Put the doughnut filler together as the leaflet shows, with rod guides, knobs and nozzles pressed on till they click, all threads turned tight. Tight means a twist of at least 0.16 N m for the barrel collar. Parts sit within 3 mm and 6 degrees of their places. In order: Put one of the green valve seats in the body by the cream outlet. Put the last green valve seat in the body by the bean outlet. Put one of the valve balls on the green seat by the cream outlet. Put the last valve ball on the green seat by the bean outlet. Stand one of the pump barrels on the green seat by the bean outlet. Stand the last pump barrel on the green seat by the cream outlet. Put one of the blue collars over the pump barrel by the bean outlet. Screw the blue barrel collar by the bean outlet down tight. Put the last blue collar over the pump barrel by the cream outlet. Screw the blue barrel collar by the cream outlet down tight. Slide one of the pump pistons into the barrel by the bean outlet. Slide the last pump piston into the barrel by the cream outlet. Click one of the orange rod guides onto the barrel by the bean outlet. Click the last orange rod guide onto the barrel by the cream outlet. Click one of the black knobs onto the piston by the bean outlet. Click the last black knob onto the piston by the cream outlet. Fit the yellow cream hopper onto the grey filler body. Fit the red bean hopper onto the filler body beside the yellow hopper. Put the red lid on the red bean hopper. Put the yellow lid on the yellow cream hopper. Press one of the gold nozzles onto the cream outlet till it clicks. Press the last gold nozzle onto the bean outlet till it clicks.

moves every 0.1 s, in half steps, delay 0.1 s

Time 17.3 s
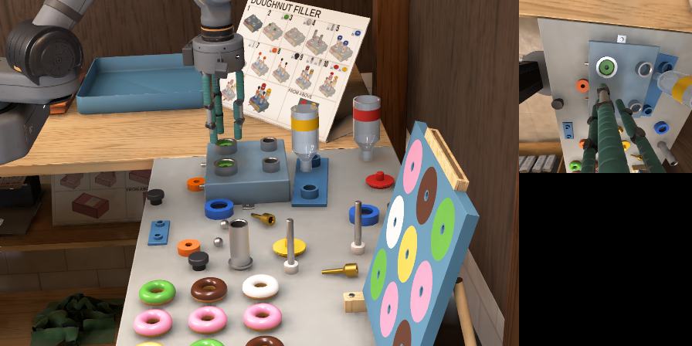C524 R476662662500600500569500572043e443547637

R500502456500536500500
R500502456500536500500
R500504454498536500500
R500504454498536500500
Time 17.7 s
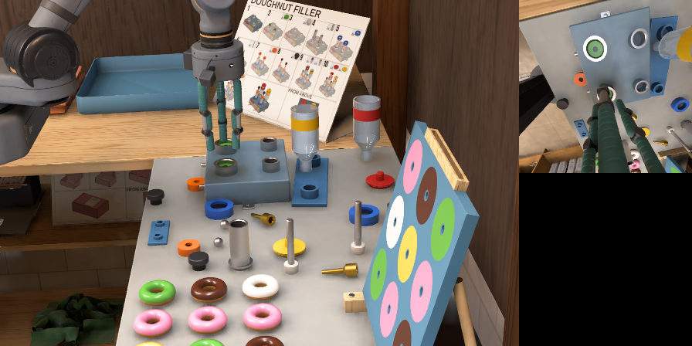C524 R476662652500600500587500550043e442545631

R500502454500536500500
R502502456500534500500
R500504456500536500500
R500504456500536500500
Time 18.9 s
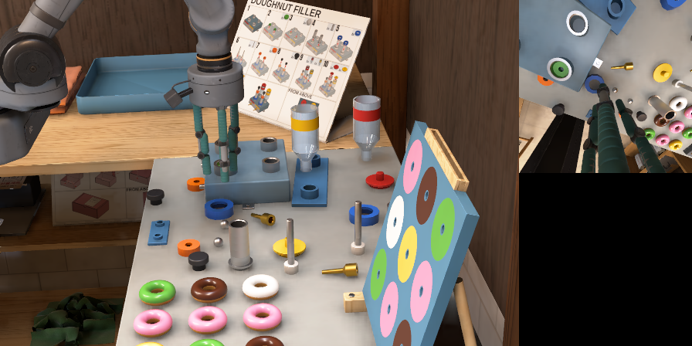C524 R476665622500600500595500469043e443543612

R500530458498534500500
R500552462498530500500e527532481
R501556476500520500500
R500548490
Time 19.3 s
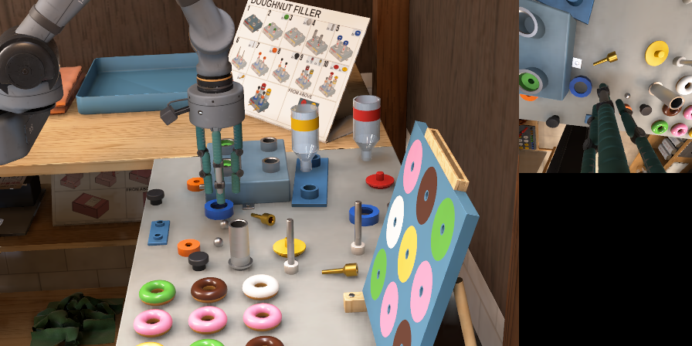C524 R476673613500600500585500447043e446547607

R500526498
hold
hold
hold
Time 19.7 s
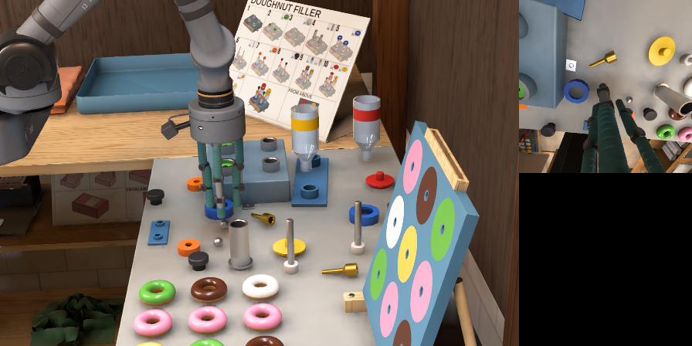C524 R477678613500600500584500446043e450551607

R500510500500500500487
R500520500
R498528500
R498530498
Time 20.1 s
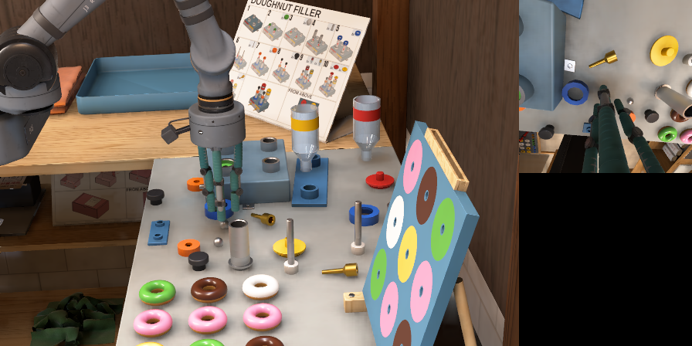C524 R476680613500600500584500446031e451553607

R498528498
R500524500
R500516502
hold
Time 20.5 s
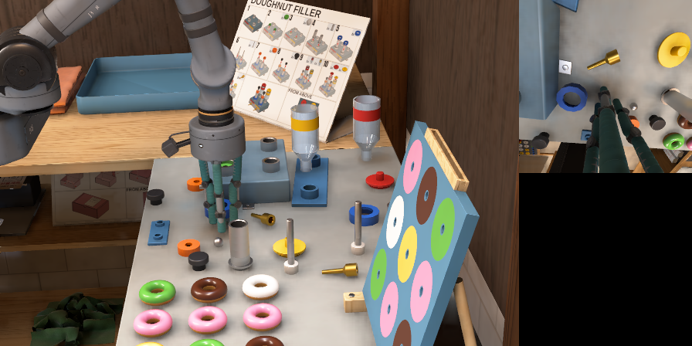C524 R476686613500600500584500446030e455557608

R500500500
hold
R500500500500500500470
R500500500
hold
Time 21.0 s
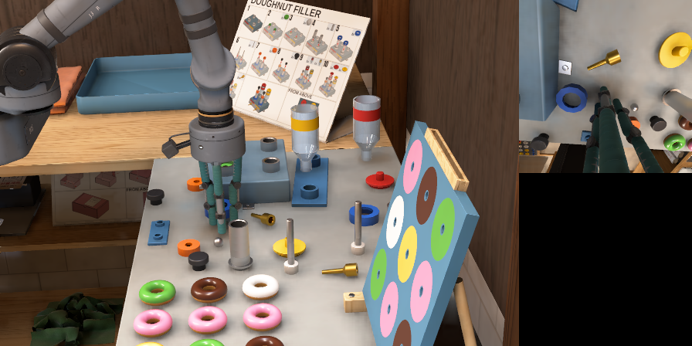C524 R476687613500600500584500446029e455558608

hold
hold
hold
hold
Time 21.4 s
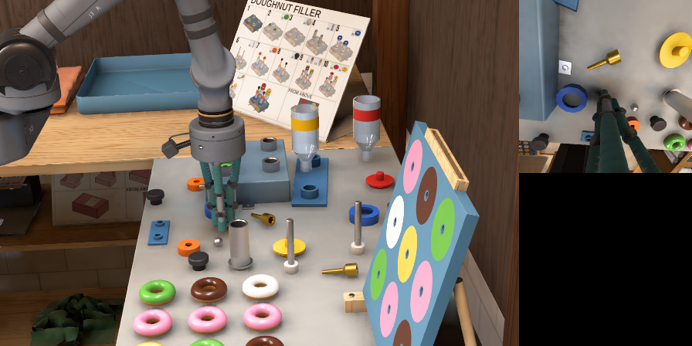C524 R476687613500600500584500446016e455558608

hold
R500496500
R500480500
R500458504
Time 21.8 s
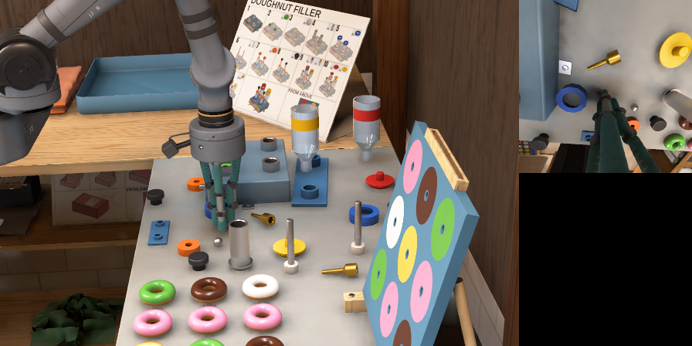C524 R476686613500600500584500446016e455557608

R501436520
R500426538
R499436562
R501454580
